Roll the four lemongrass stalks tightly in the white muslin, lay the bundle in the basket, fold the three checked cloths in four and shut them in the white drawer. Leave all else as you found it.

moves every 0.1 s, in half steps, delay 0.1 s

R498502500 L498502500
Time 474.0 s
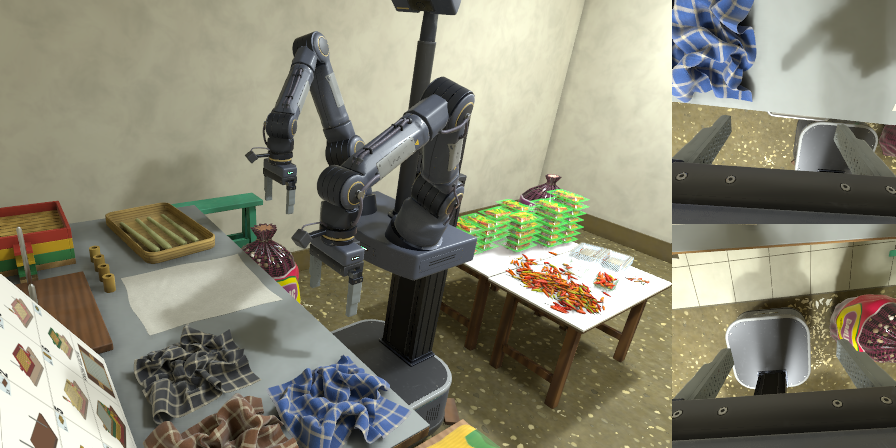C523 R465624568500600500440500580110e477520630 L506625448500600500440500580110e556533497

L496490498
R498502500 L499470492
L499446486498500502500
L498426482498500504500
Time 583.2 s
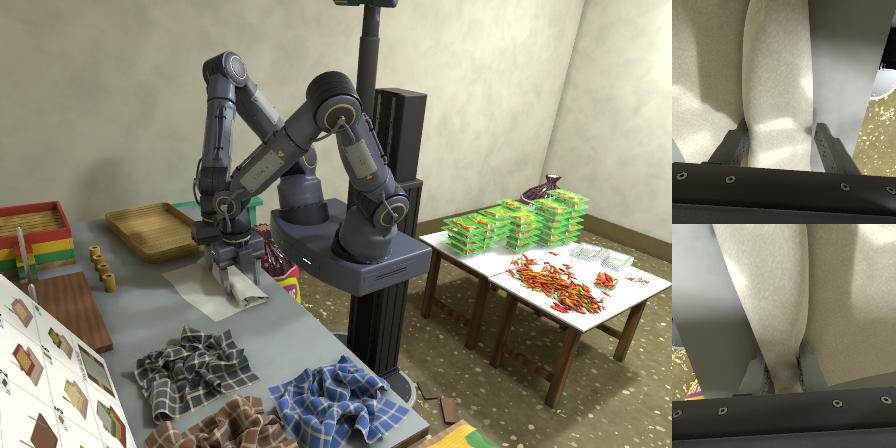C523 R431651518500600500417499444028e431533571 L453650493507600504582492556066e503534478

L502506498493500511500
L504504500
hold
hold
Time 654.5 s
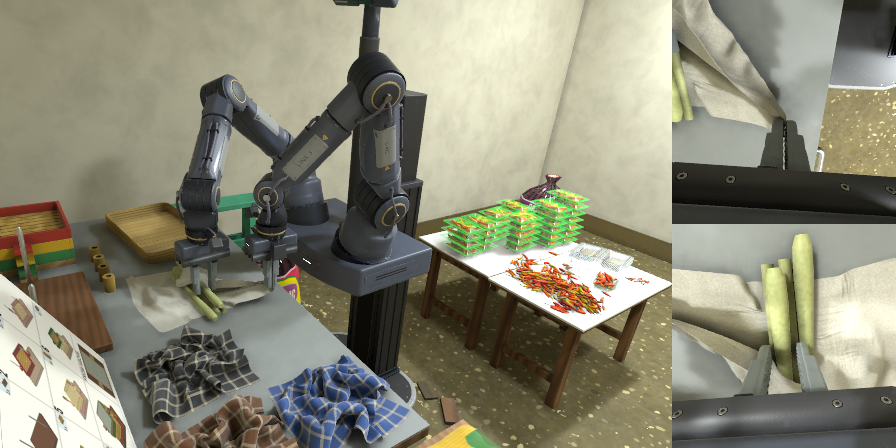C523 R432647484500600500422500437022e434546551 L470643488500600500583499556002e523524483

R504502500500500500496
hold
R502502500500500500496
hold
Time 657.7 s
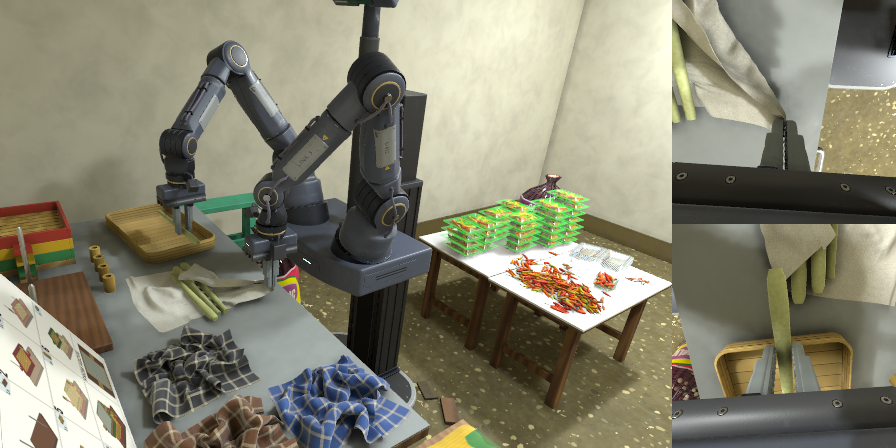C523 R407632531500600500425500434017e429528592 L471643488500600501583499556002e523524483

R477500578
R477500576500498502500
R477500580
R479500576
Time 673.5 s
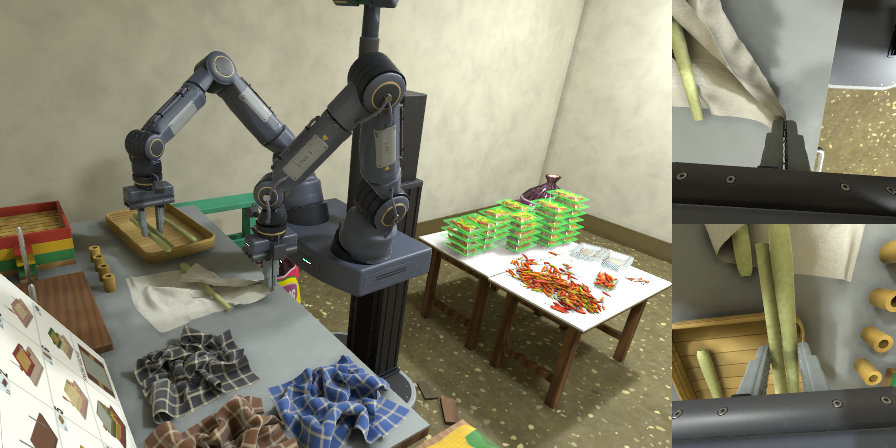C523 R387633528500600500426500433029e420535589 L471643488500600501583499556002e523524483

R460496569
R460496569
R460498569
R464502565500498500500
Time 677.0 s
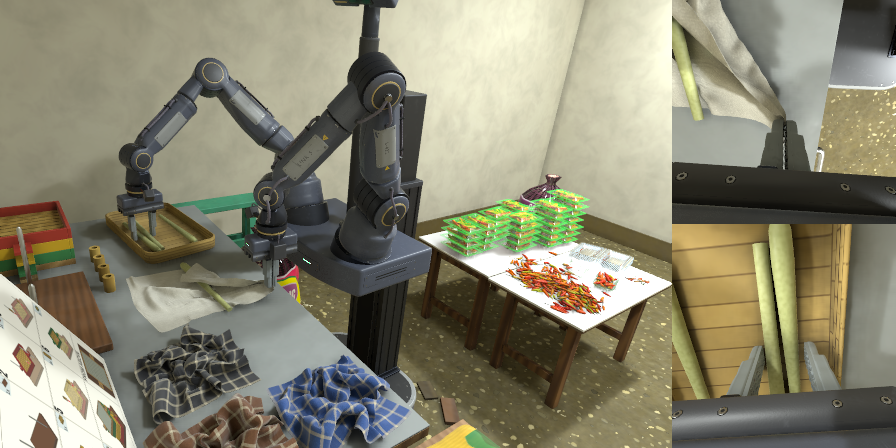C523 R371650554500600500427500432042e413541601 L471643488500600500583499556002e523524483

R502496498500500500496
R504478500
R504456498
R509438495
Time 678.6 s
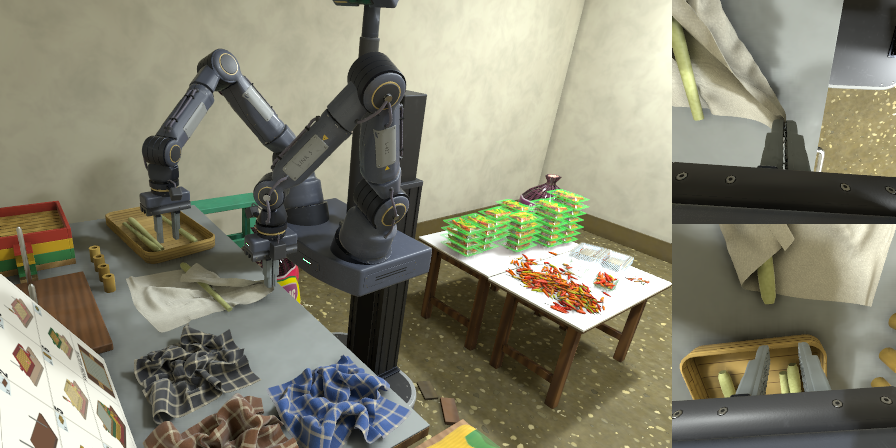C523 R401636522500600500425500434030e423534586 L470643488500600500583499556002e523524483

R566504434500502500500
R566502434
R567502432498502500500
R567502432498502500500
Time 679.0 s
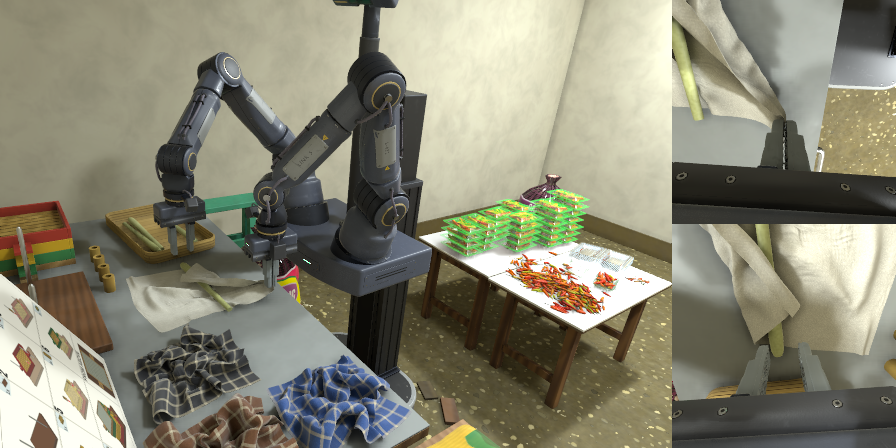C523 R414636508500600500424500435030e427535575 L471643488500600500583499556002e523524483

R564504434500502500500
R562504435500502500500
R558504441500502500500
R544502456
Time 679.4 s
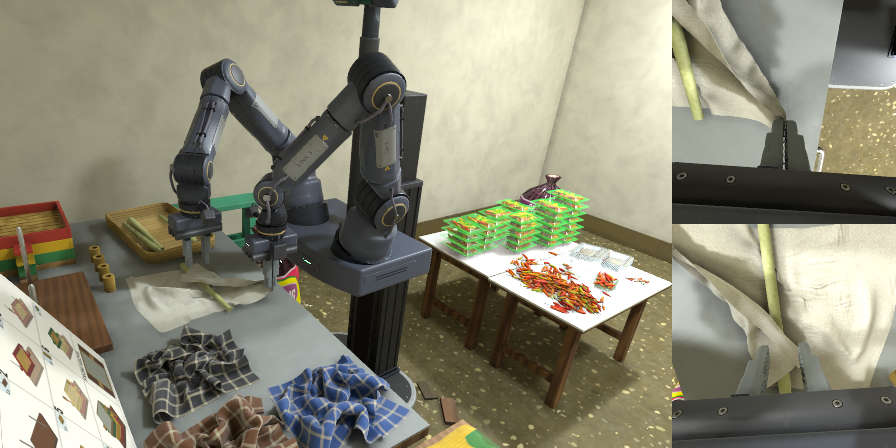C523 R427636494500600500423500436030e431538564 L471643488500600500583499556002e523524483

R531502471
R513502487
hold
hold
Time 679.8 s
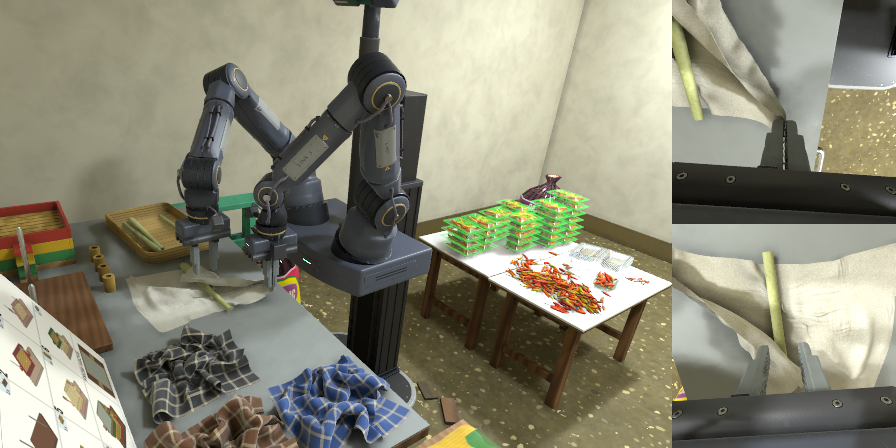C523 R432637489500600500423500437030e434540558 L470643488500600500583499556002e523524483

R504502500500502500496
R506506499
R510512497500500500500
R513520493500498500500
R515524493500498500496
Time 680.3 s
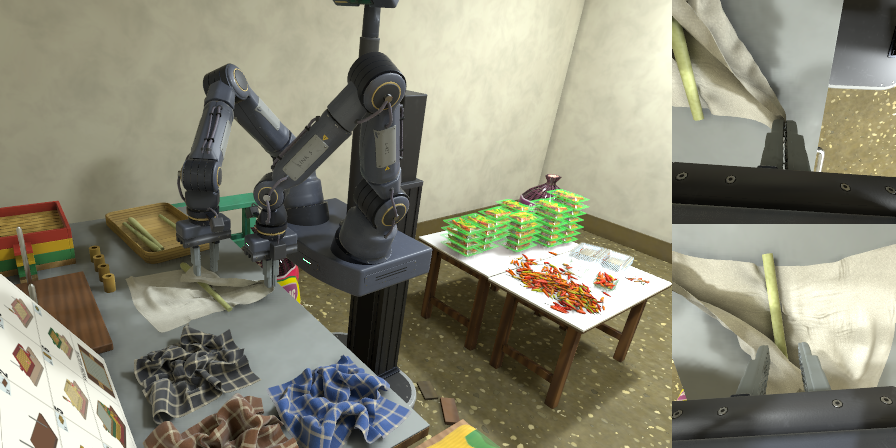C523 R433638488500600500422500437028e435540557 L471643488500600500583499556002e523524483

R517526492500498502500
R517528494
R512530495500498500500
R508530497
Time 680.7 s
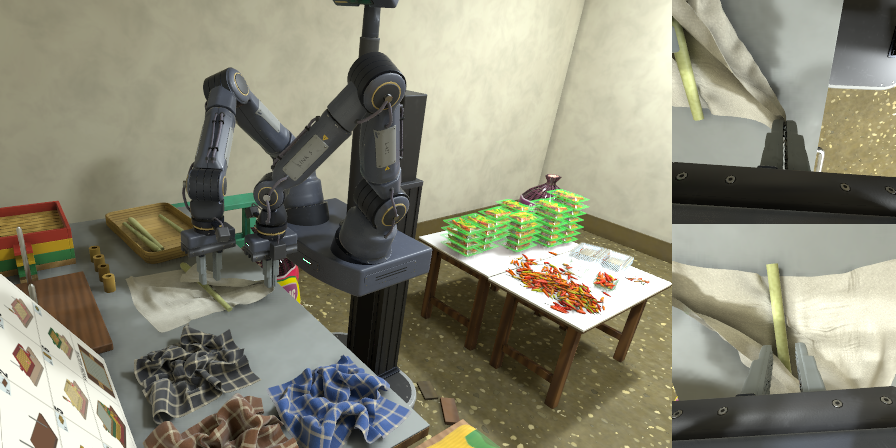C523 R435643487500600500423500436024e435542554 L471643488500600500583499556002e523524483

R506530497
R504528498
R504522500
R502514500
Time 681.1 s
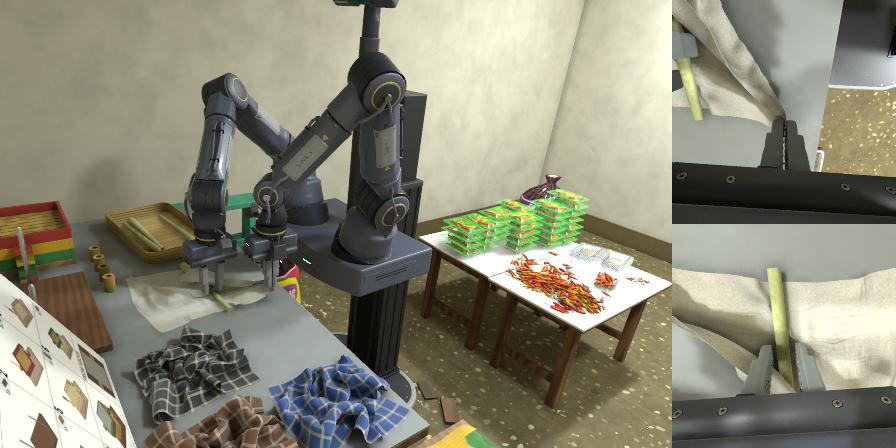C523 R436649486500600500423500436024e435545551 L471643488500600500583499556002e523524483

hold
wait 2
R502502500500500500496
hold
hold
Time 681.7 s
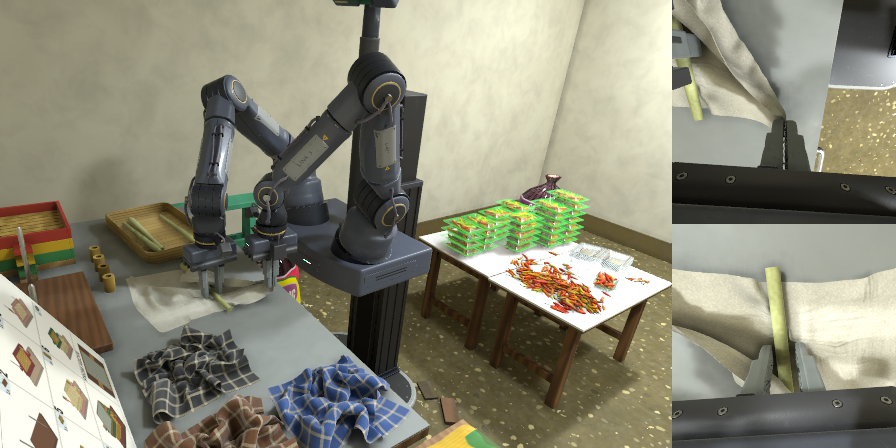C523 R436650486500600500423500436024e435546551 L471643488500600500583499556002e523524483

hold
R504500500500500502496
hold
R502500500500500500496
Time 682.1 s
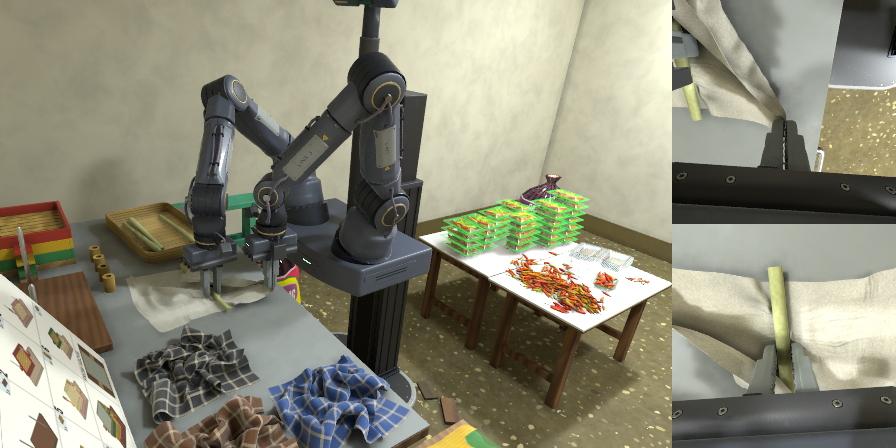C523 R436650486500600500423500436016e435546551 L470643488500600500583499556002e523524483

R502502500
hold
R504502500500500500496
R504502500500500500496
R502502500500500500505
hold
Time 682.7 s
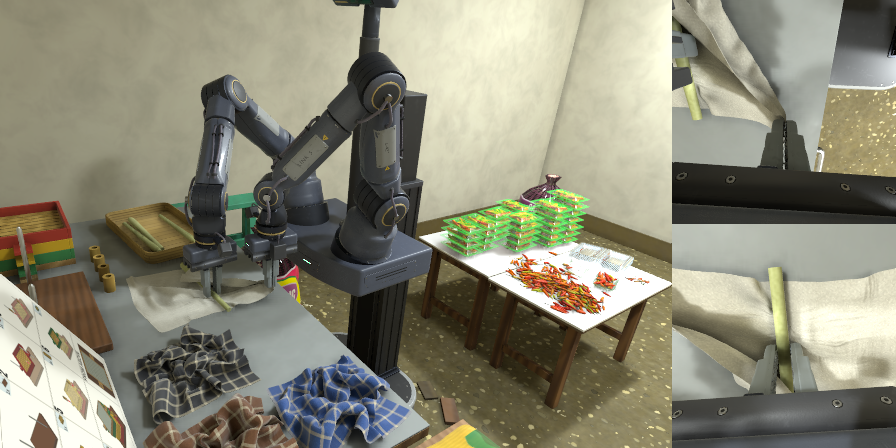C523 R436651486500600500423500436014e435546551 L471643488500600500583499556002e523524483

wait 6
R500484498
R495466493
R480456482
R466456473
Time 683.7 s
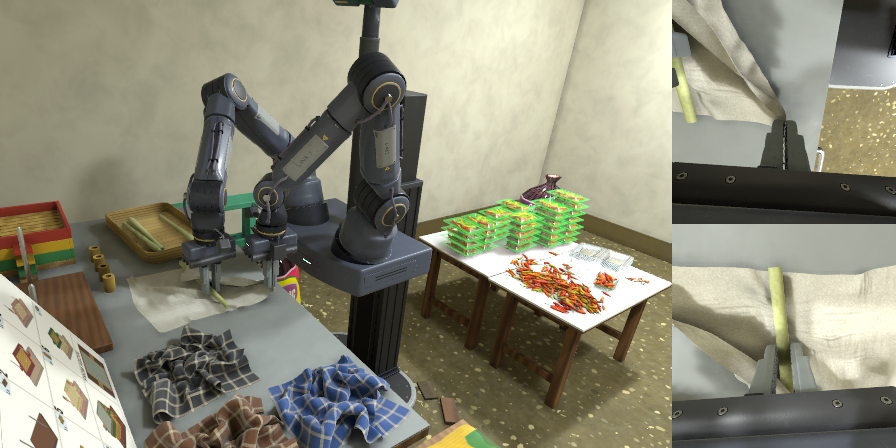C523 R435647486500600500423500436014e435545552 L471643488500600500583499556002e523524483

R455460468
R451464469
R453472488
R459480512
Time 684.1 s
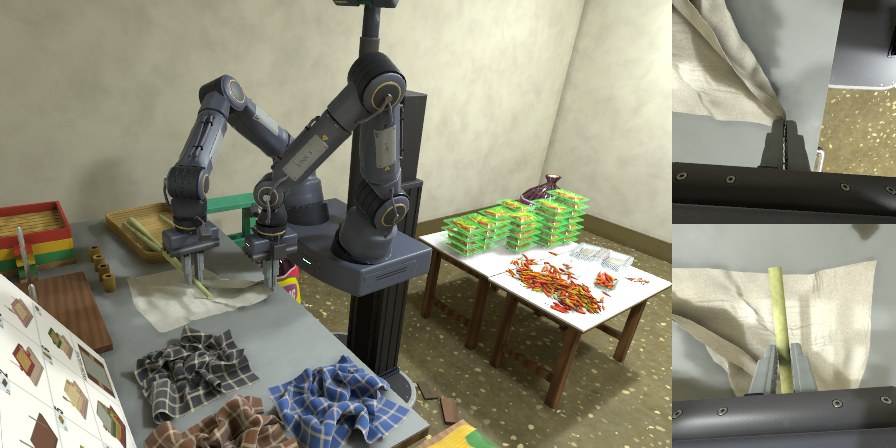C523 R426638480500600500423500436014e433547551 L470643488500600500583499556002e523524483

R464488541
R470494562500498502500
R473496572
R475496574
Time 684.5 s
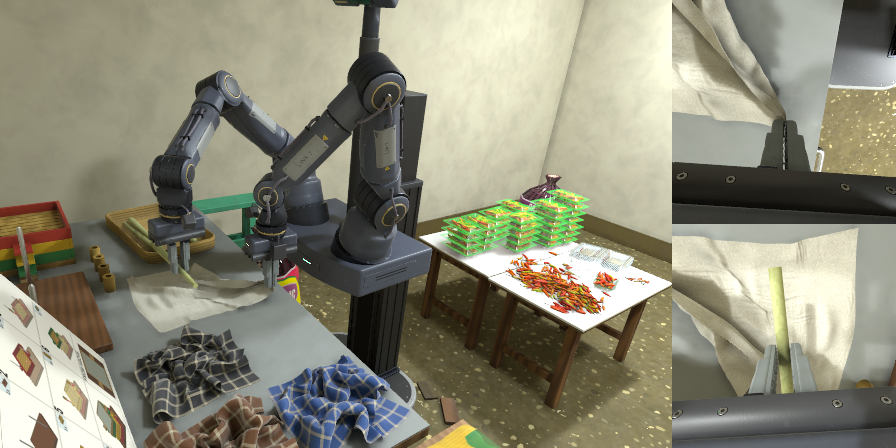C523 R418635487500600500424500435014e429544558 L470643488500600501583499556002e523524483

R475498574
R473498576500498500500
R473496576
R473496574502498500500
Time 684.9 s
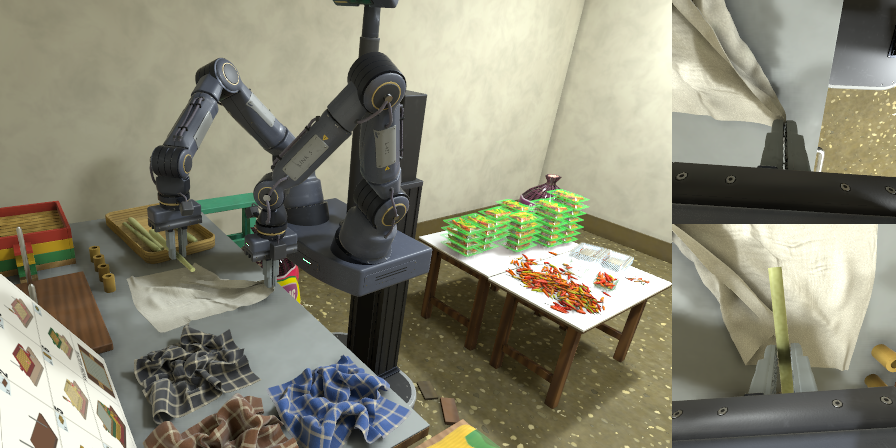C523 R412635502500600499424499435014e427537571 L471643488500600501583499556002e523524483

R475498574
R475498576
R475496574500498500500
R473496572
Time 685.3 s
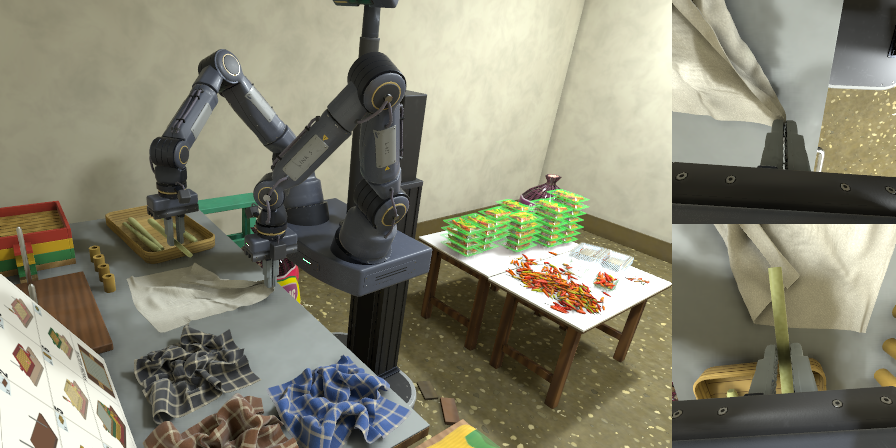C523 R406634518500600500425500434014e425533583 L471643488500600501583499556002e523524483

R473498574
R473498576
R475496574502498500500
R475496574
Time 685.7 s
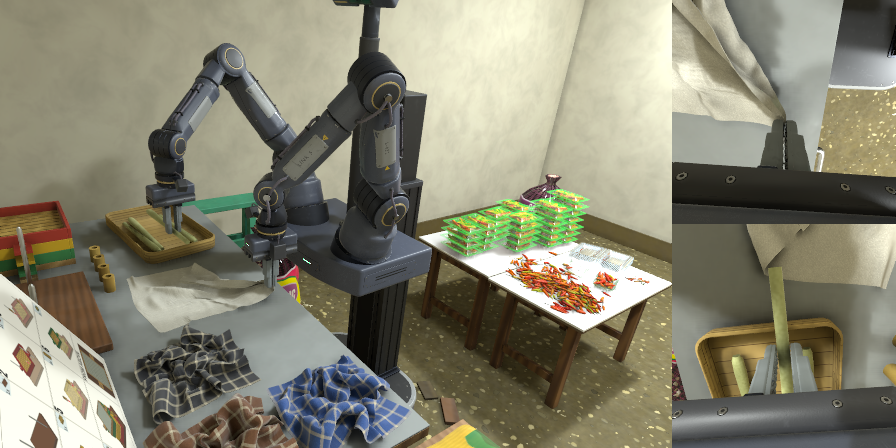C523 R399633533500600500425500433014e426530595 L470643488500600501583499556002e523524483

R475496574
R473498574500498500500
R475502570
R478512560
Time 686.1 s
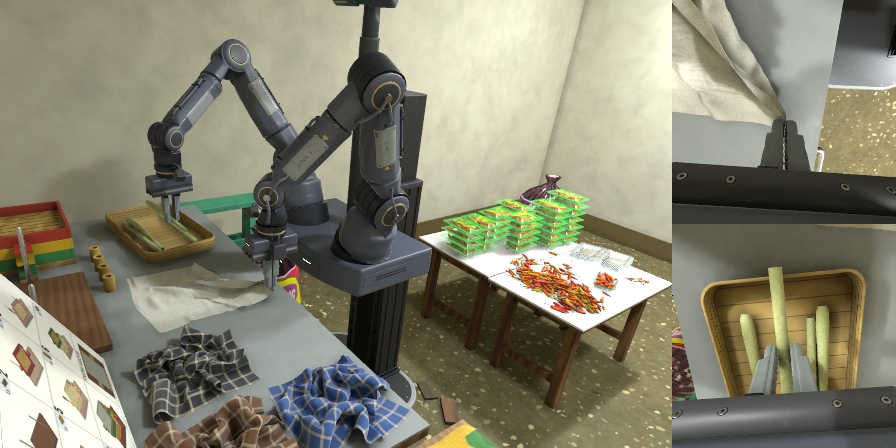C523 R393632549500600500426500432014e428527605 L471643488500600501583499556002e523524483

R486530545
R491548527
R499558512
R502560504
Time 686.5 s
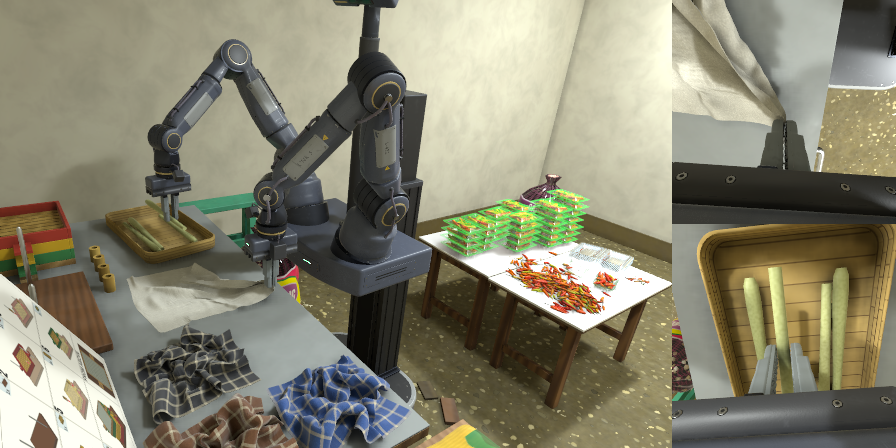C523 R390638559501600500427500432014e427528608 L471643488500600500583499556002e523524483

R502552500500500502500
R502542500
R504524500
R504508498
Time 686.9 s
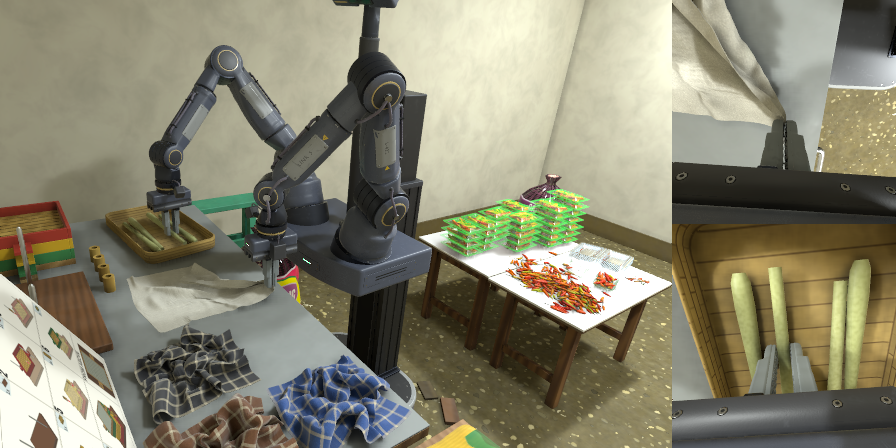C523 R389649560500600500427500432014e422532605 L470643488500600500583499556002e523524483

hold
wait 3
R502500500500500500512
hold
hold
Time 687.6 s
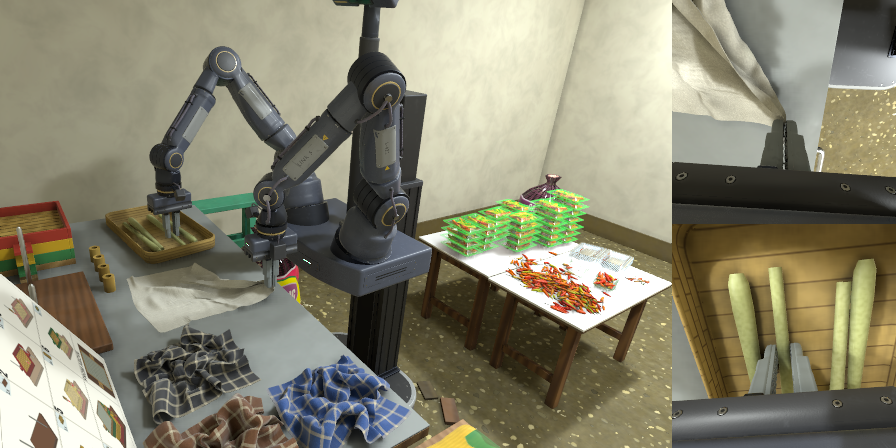C523 R389650559500600500427500432014e421533604 L471643488500600500583499556002e523524483

hold
hold
hold
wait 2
R504480498500500500508
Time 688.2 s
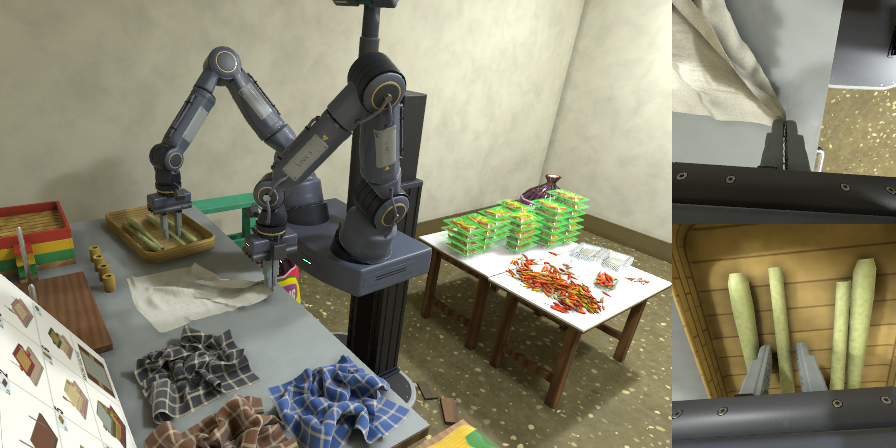C523 R389650559500600500427500432026e421533604 L471643488500600500583499556002e523524483

R504458498
R507438493
R511432485
R520448462
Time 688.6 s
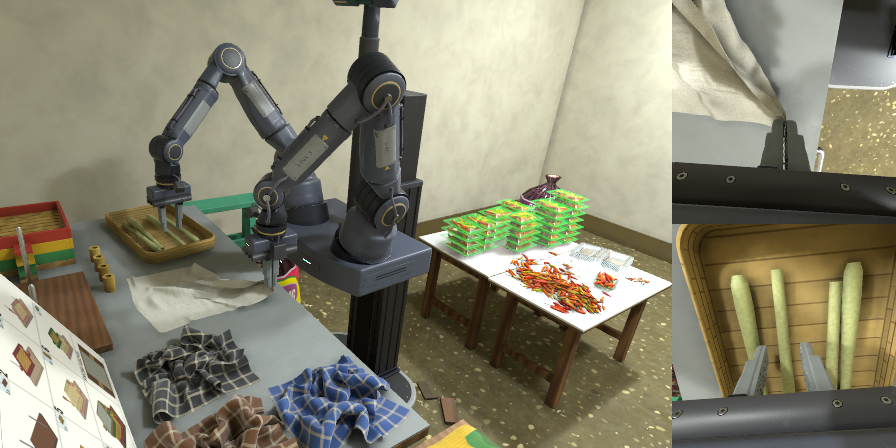C523 R390642559500600500427500432034e425530607 L471643488500600500583499556002e523524483

R530470440500504500500
R537486425
R542494419500504500500
R544496416500504500500
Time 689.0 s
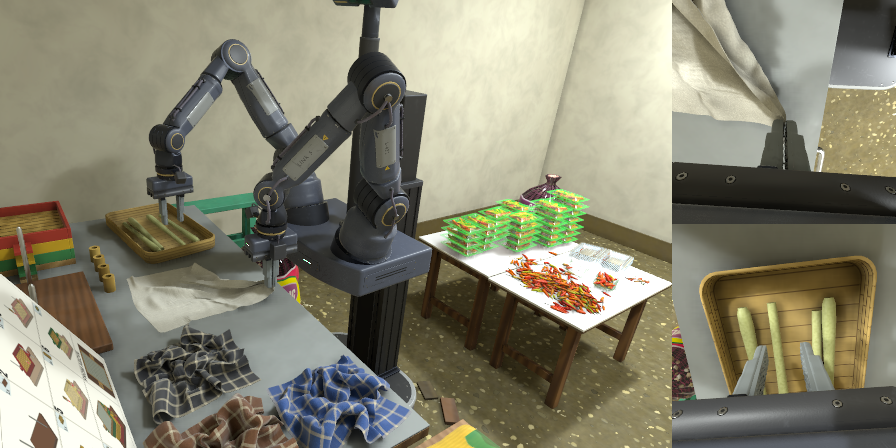C523 R395634548500600500426500433034e428528604 L471643488500600500583499556002e523524483

R544498418500506500500e477522444
R542496415
R542496417500504500500
R544496416500506500500
